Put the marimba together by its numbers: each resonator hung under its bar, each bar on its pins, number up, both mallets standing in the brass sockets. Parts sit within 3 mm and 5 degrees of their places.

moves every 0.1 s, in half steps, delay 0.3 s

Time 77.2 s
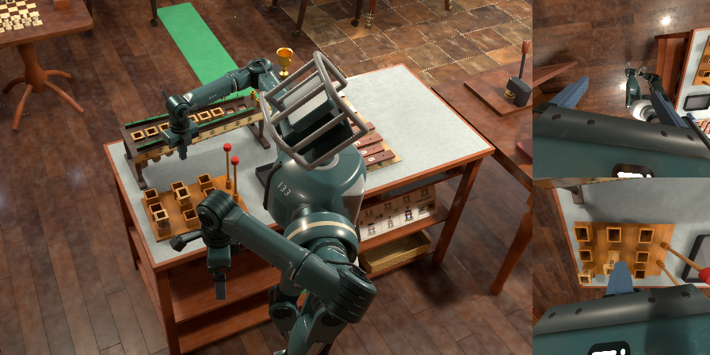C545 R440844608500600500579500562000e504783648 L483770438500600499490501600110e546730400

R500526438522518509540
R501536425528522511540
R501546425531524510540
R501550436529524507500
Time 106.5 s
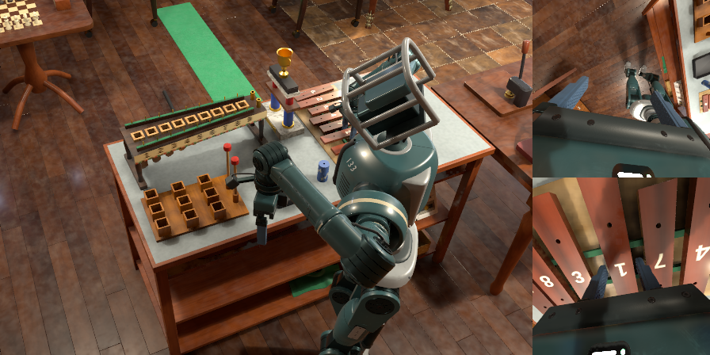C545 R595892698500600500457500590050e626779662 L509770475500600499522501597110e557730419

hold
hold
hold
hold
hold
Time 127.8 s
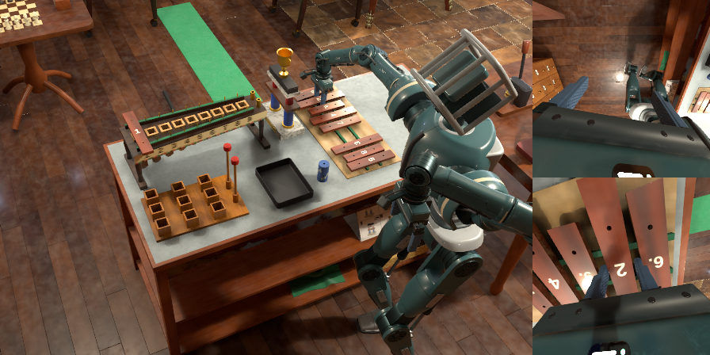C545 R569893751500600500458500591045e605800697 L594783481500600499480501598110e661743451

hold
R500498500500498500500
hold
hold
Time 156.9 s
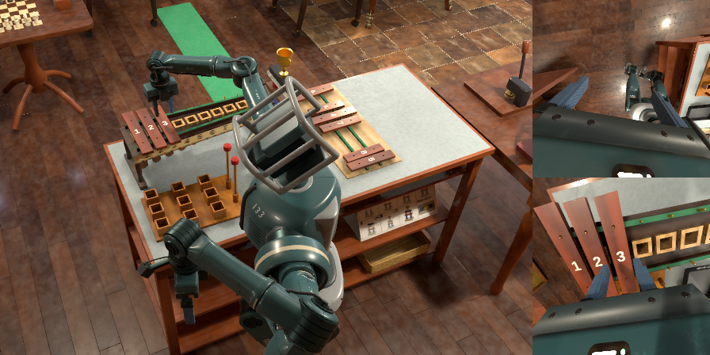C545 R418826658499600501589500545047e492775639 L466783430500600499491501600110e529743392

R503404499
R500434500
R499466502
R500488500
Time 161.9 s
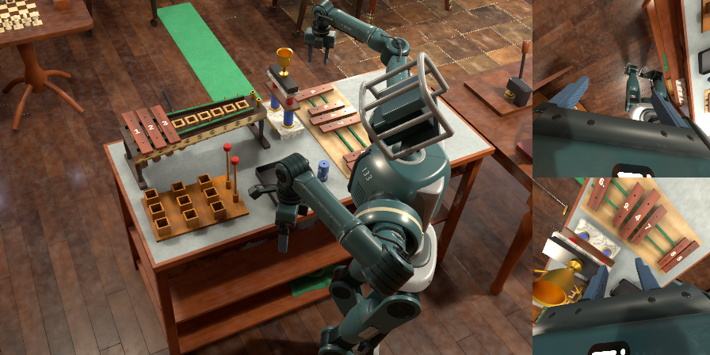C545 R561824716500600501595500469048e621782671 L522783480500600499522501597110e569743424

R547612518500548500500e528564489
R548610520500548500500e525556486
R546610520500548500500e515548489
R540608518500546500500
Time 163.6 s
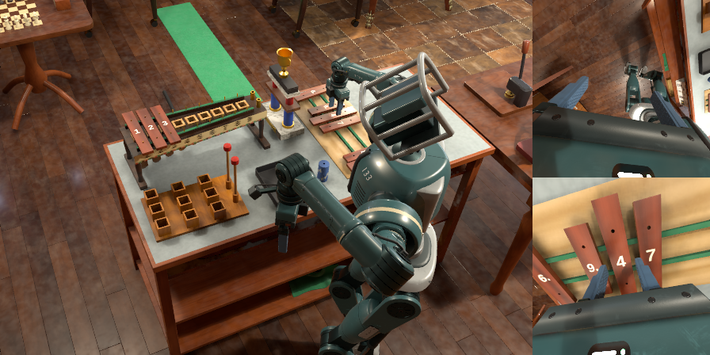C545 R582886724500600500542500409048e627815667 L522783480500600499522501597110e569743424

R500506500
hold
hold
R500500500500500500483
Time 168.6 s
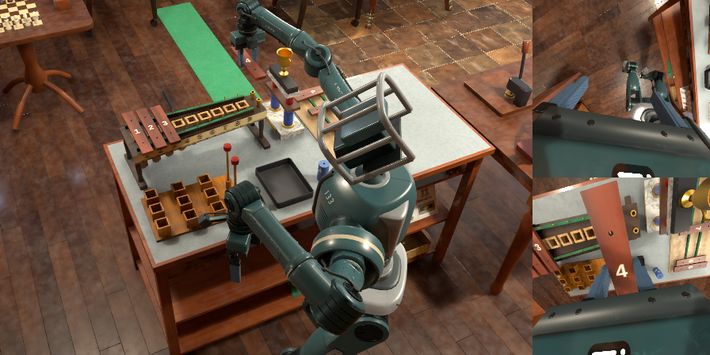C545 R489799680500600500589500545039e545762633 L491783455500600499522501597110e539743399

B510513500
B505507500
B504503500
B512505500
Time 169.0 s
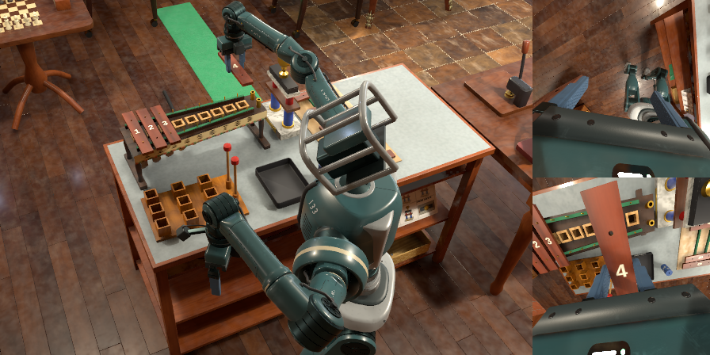C545 R481799673500600500589500545039e537762626 L482783448500600499522501597110e530743392

R499500502 B525510500
B537516500
B546521500
B552524500
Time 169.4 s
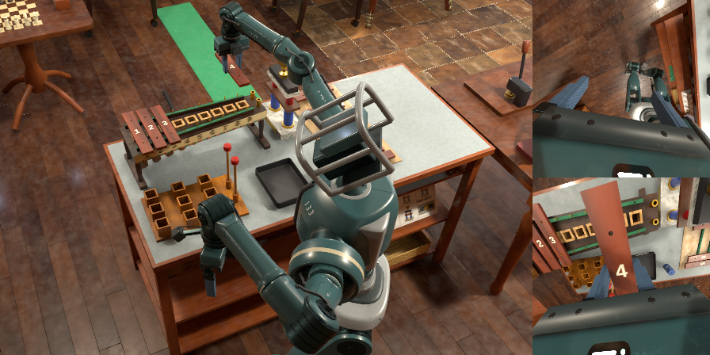C545 R476799672500600500590500545039e531762625 L477782447500600499522501597110e524743391

B554524499
B552523499
B547521500
B540518500
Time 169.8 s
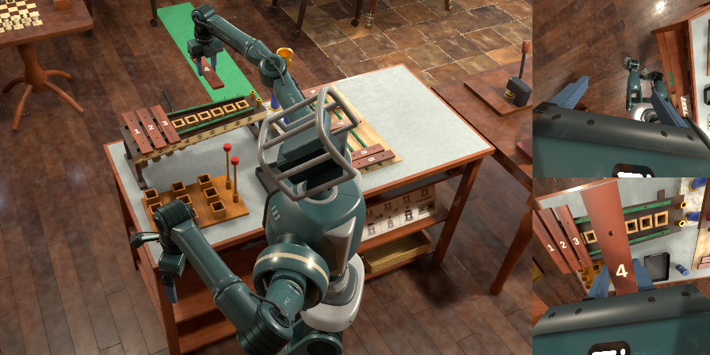C545 R448799667500600500590500545039e507762620 L449783441500600499522501597110e500743386

B530514500
B518508500
hold
hold
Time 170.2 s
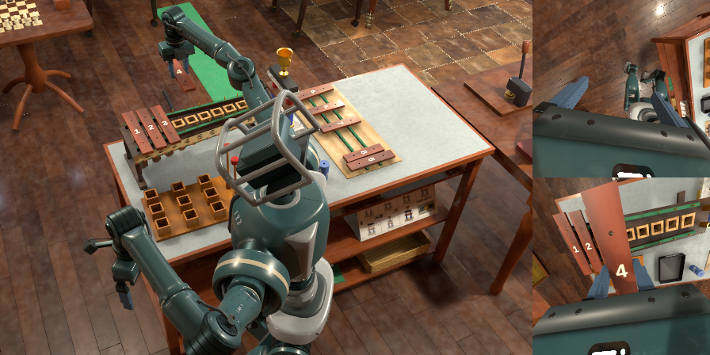C545 R430799663501600500590499545039e487762616 L431783438501600499522501597110e480743382

hold
hold
hold
hold
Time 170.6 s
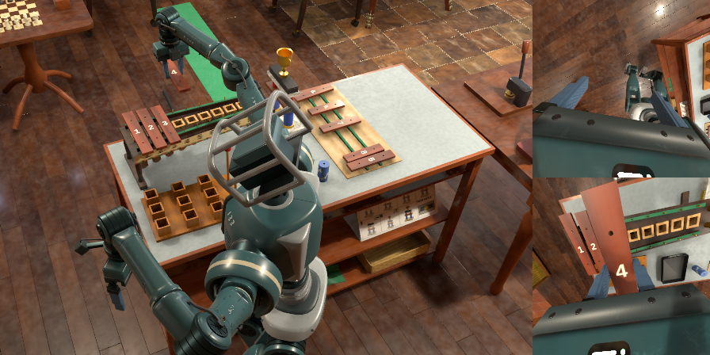C545 R431799664500600500590500544039e486762616 L432783438500600499522501597110e479743382

hold
hold
hold
R498520499
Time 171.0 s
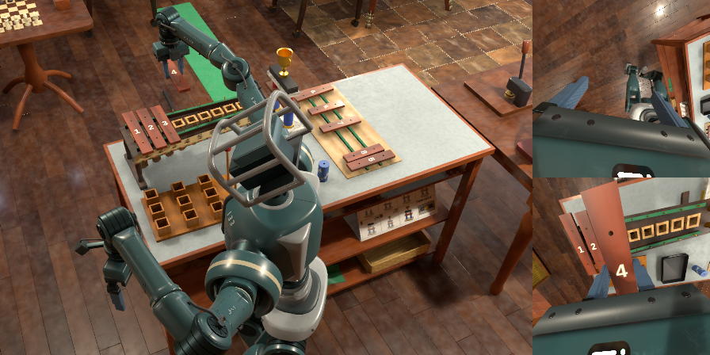C545 R430799663500600500590500545039e486762616 L431783438500600499522501597110e479743382

R497544501
R499574502
R497596501
R497608501e519526518
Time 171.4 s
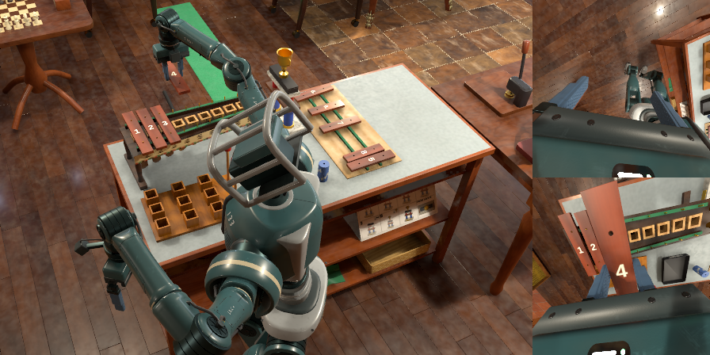C545 R430806663500600500590500545039e487763618 L431783438500600499522501597110e479743382

R497612501e508522512
R497606501e500520506
R497594501e493520502
R498568499e490512498
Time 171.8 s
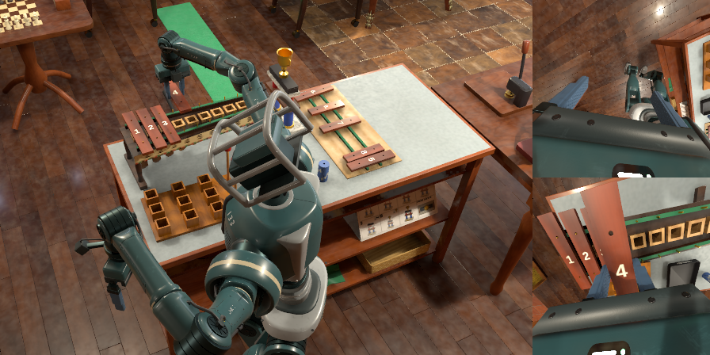C545 R429827664501600500590500545039e491769622 L431783438500600499522501597110e479743382

R498540499
R500518500
hold
hold
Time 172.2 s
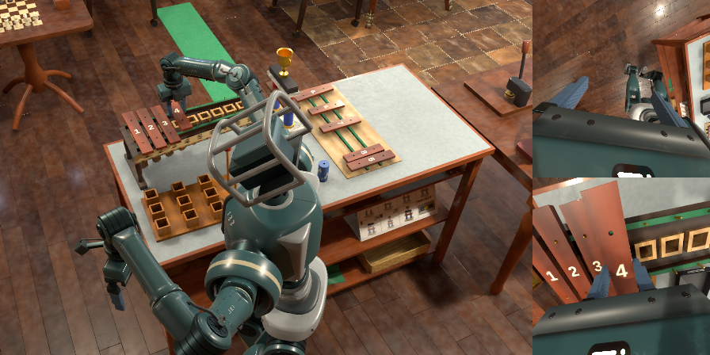C545 R429843664500600500590500545039e489772622 L431783438500600499522501597110e479743382

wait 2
R503506499500498500500
R504514500
R504514500
R501512498
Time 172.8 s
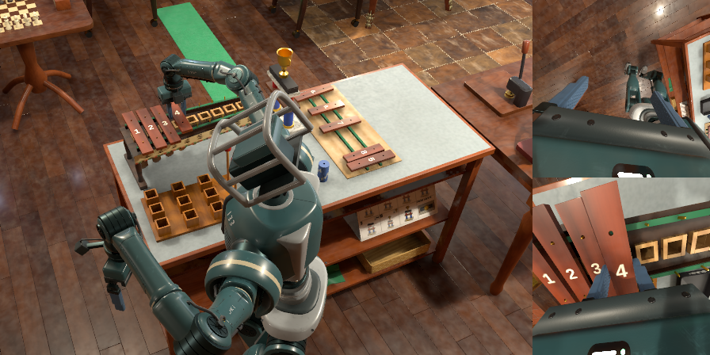C545 R429844664500600500589500545039e490773622 L431783438500600499522501597110e479743382

R500512500e493500497
R500512500e491498496
R500514500
R500516500
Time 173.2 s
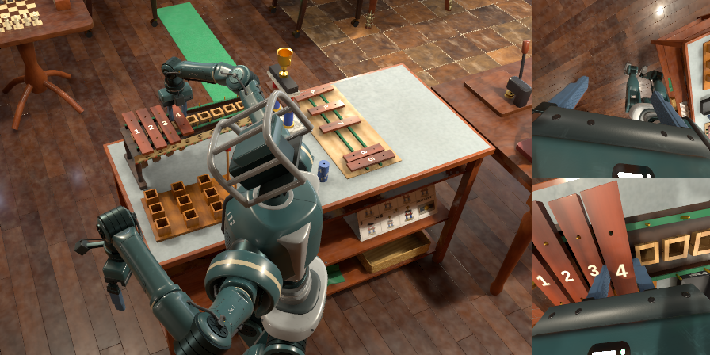C545 R430848663500600500589500545039e490773622 L431783438500600499522501597110e479743382

R500514500
R500508500
hold
hold
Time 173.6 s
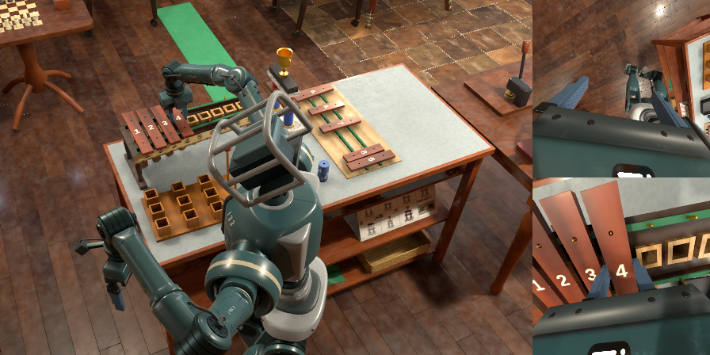C545 R430851663500600500589500545039e489774622 L431783438500600499522501597110e479743382

hold
R500500500500500500510
R500500500500500500503
hold
hold
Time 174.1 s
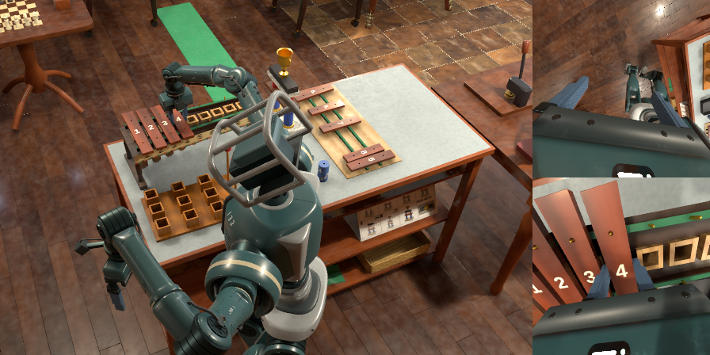C545 R430851663500600500589500545041e489775622 L431783438500600499522501597110e479743382

R500486500
R500458500
R502428501500502500500
R506406500500508500500
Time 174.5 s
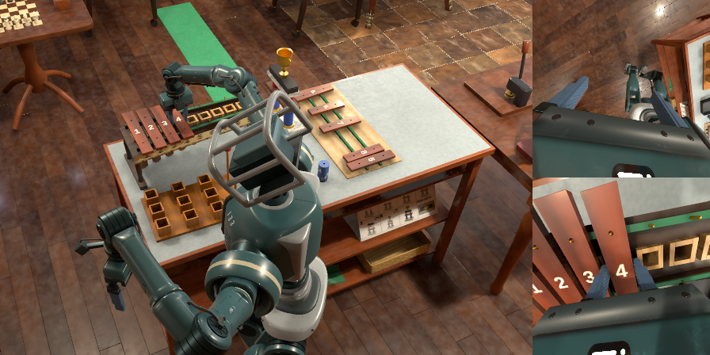C545 R430850663500600500589500545042e489774622 L431783438500600499522501597110e479743382

R522408500500514500472
R541428499498516499500
R568456500498520499500
R592484501500524500500
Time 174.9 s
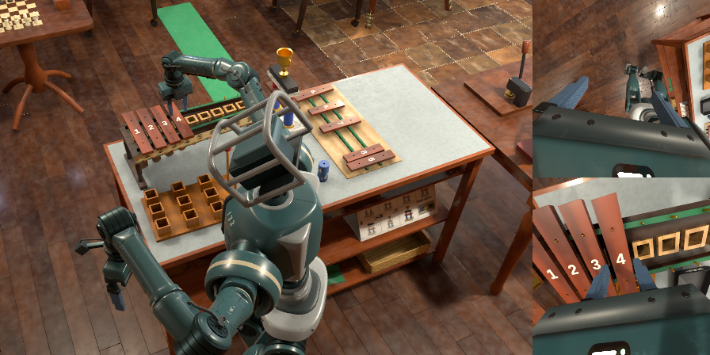C545 R432832663500600500592500540040e493765621 L431783438500600499522501597110e479743382

R596506500500522500500
R584516498499518497500e593528520
R574522498499518497500
R571522499501518498500
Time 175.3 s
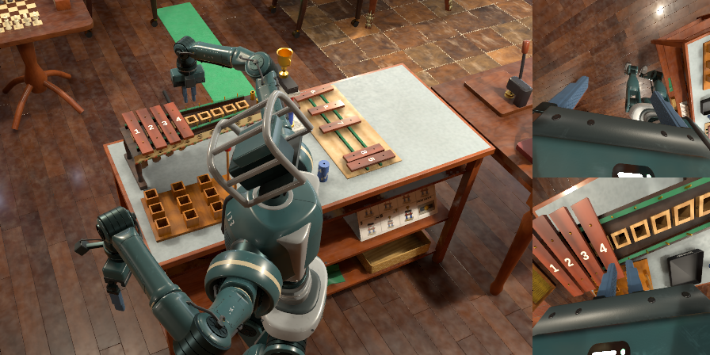C545 R450827663499600500597501525014e514762625 L431783438500600499523501597110e479743382

R565520499500516500500e566540506
R556518498500512500500e553514497
R554518499501512498500e541482488
R554516499499514497500e533456481
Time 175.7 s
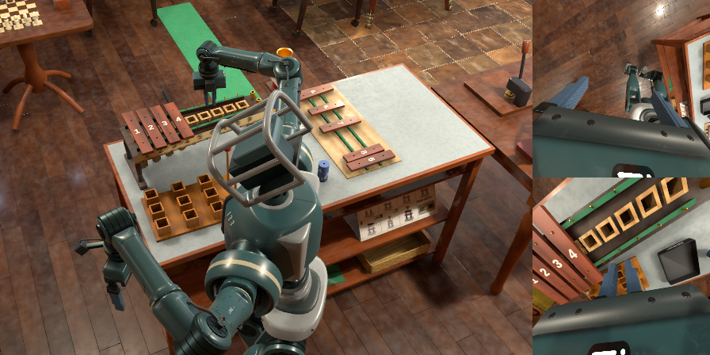C545 R463830662500600500599500513014e532772628 L431783438500600499522501597110e479743382

R565518499498516499500e532440473
R592528499500522500500e540430462
R617536497500528500500e549434455
R627538497500530500500
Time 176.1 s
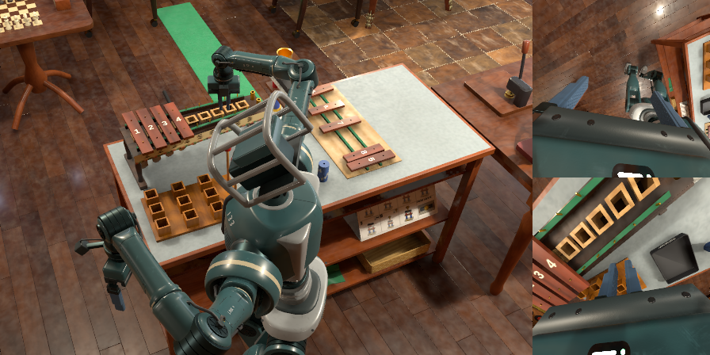C545 R475834662500600500600500503014e540764623 L431783438500600499522501597110e479743382

R627540497498530499500
R627540497498530499500
R627540497501530498500
R625540496501530498500
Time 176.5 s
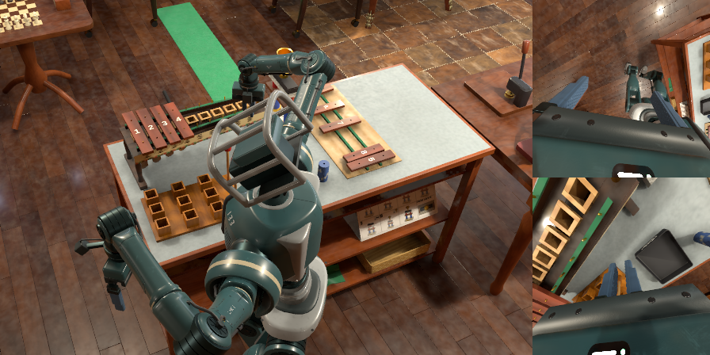C545 R501842661499600500598501482014e551753614 L431783438500600499522501597110e479743382

R625540496499530497500
R625538496498530499500e538510478
R625538496500530500500e542518480
R625538496501530498500e538522485
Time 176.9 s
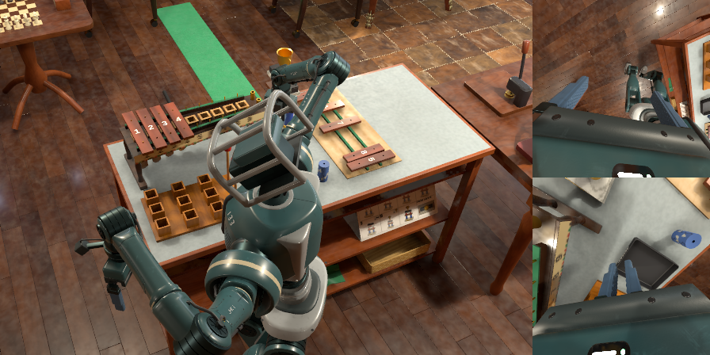C545 R529851660499600500592500460014e559751607 L431783438500600499522501597110e479743382

R627538497499530497500
R625540496498530499500
R624540496500530500500
R624540496501530498500
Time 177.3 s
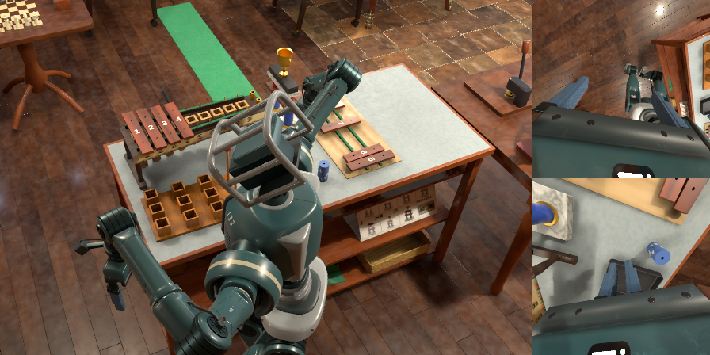C545 R561861659500600499578500437014e569756603 L431783438500600499522501597110e479743382

R625540496501530498500e538558491
R625538496501530498500e542570486
R622540495501530498500e537580488
R607546496500526500500
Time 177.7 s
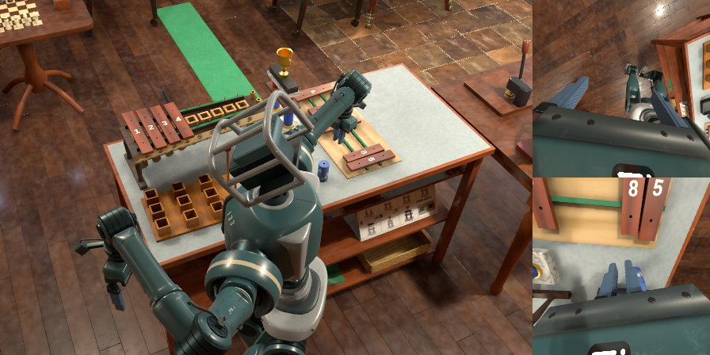C545 R588869658499600500561500421014e577767601 L431783438500600499522501597110e479743382

R582548499498522499500e510588502
R543544499499514497500e509572499
R513536499e504544495 Le498502499
R504516501
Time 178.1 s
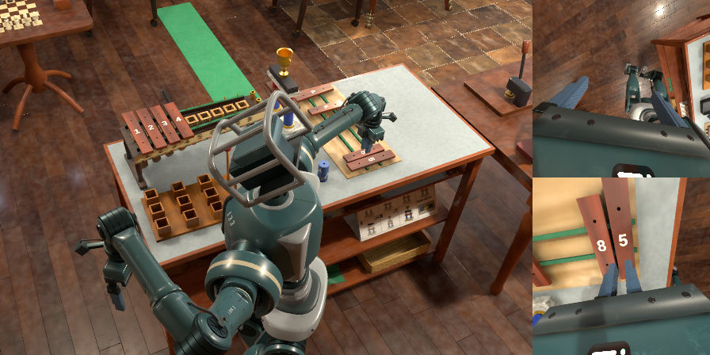C545 R610878657499600500546500411014e583786600 L431783438500600499522501597110e479743382

hold
R499500502
hold
hold
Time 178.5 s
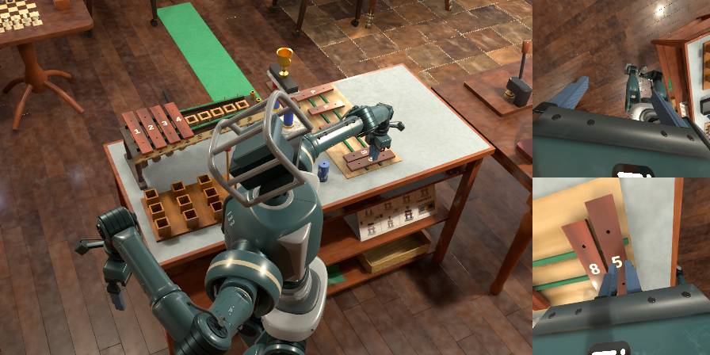C545 R614884657500600499542500409014e583792599 L431783438500600499522501597110e479743382

R497506507
R495512513502500501500
R495518509e499526502
R499520502e500524494
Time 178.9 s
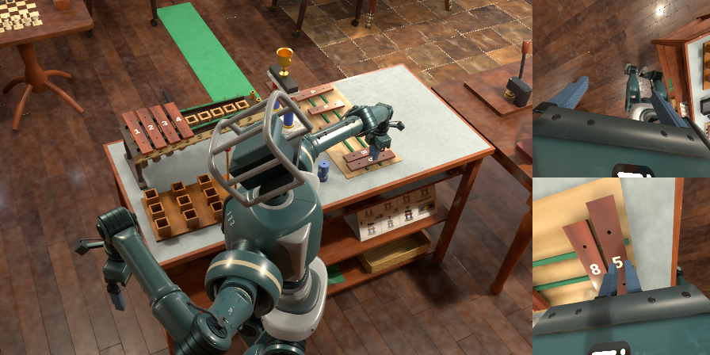C545 R613885658500600500542500409014e583793600 L431783438500600499522501597110e479743382

R501516498e501520496
R501512498e501516496
R502508494e505510491
R506508489e509506488
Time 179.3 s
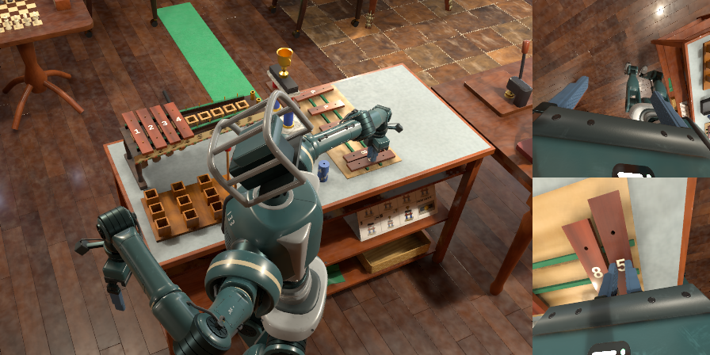C545 R613888659500600500542500409014e582798600 L431783438500600499522501597110e479743382

R508508484
R505508487
R502508490
R499506497
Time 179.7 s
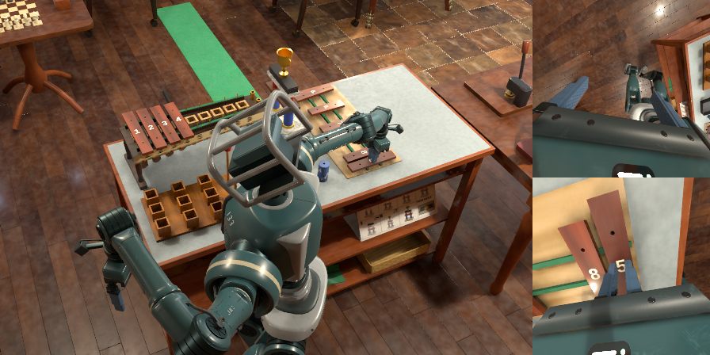C545 R614888656500600500542500409014e584798597 L431783438500600499522501597110e479743382

R498496499
R498484499499498502535
R498480499
R500484500500500500500
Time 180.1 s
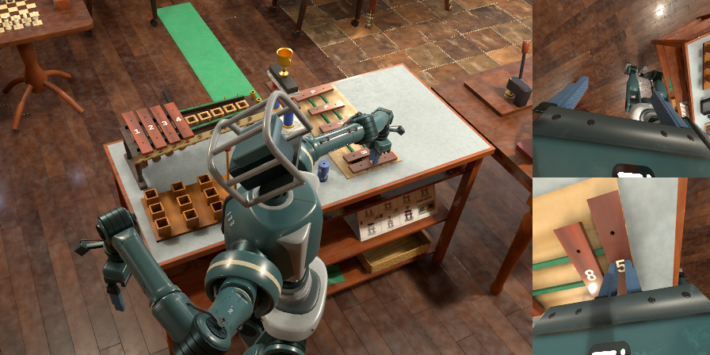C545 R614888656500600500542500409014e585797597 L431783438500600499522501597110e479743382

R502488501
R500490500
R500490500
R500490500
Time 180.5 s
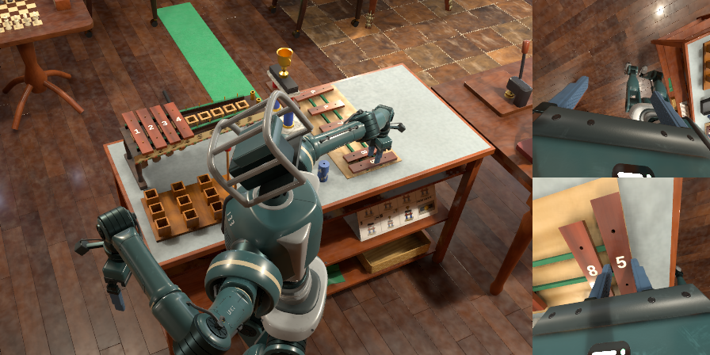C545 R614884656500600500543500410044e585794596 L431783438500600499522501597110e479743382

R500494500
R500498500
hold
hold
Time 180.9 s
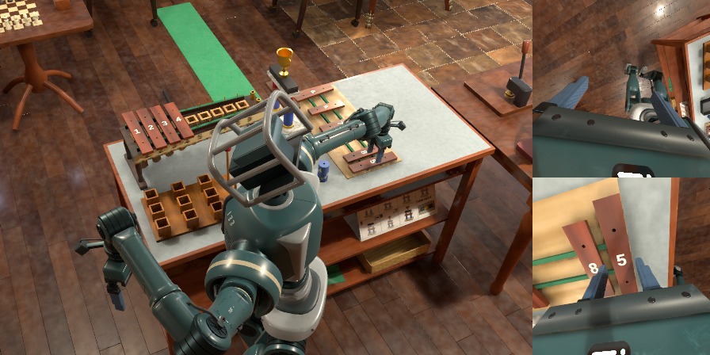C545 R614882656500600500543500410049e585793596 L431783438500600499522501597110e479743382

hold
R500520500
R502540501
R502544501
R500536500
R500520500
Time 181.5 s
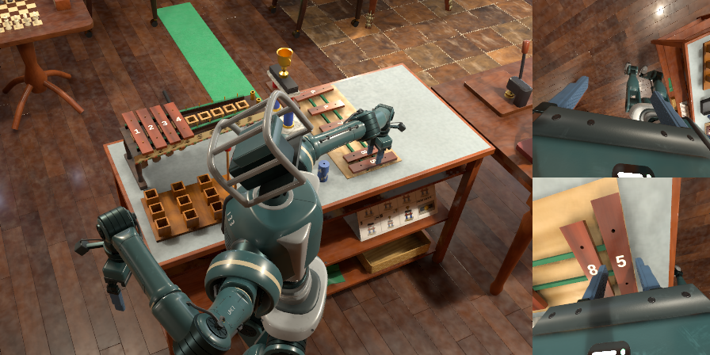C545 R614886656500600500543500410049e585796597 L431783438500600499522501597110e479743382

R500506500
Re503506497
R500500500500500500482
hold
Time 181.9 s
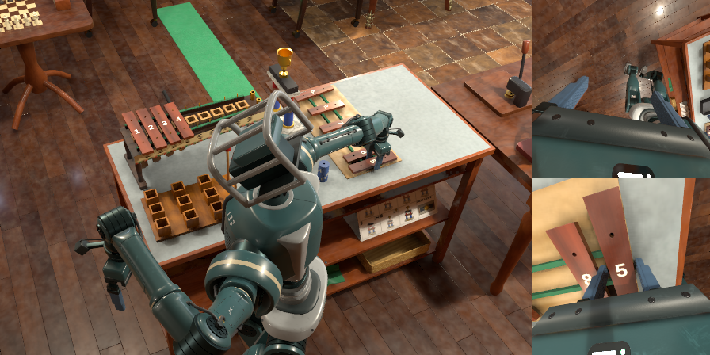C545 R615891656500600500543500410049e583801597 L431783438500600499522501597110e479743382

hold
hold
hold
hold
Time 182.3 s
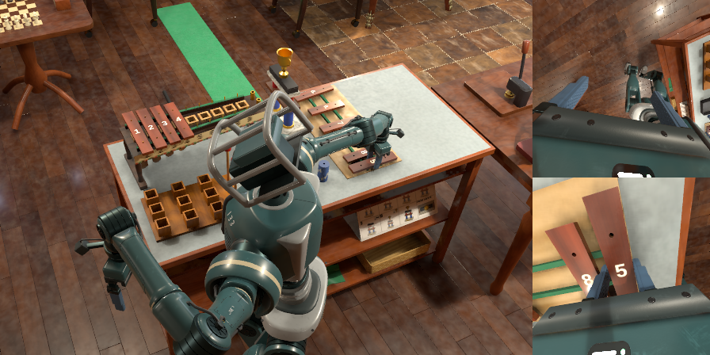C545 R615891656500600500543500410039e584801597 L431783438500600499522501597110e479743382

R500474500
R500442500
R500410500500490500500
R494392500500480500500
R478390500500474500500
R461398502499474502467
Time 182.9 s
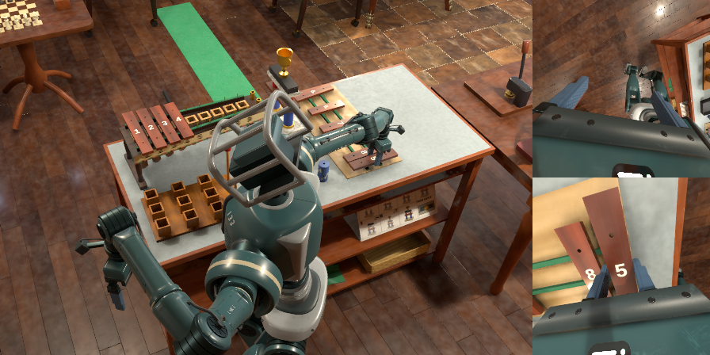C545 R614883656500600500544500410040e586791595 L431783438500600499522501597110e479743382

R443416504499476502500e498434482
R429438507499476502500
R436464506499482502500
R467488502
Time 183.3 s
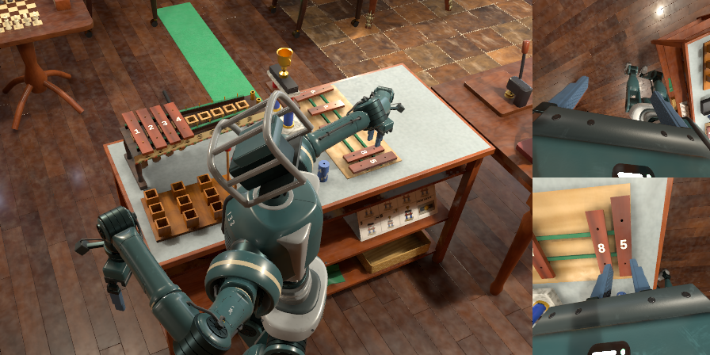C545 R608860656501600500560500420022e587773590 L431783438500600499522501597110e479743382

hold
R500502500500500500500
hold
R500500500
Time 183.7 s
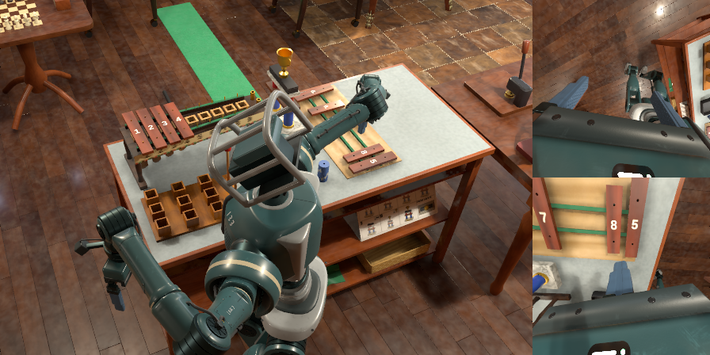C545 R598853657500600500568500427000e585768590 L431783438500600499522501597110e479743382

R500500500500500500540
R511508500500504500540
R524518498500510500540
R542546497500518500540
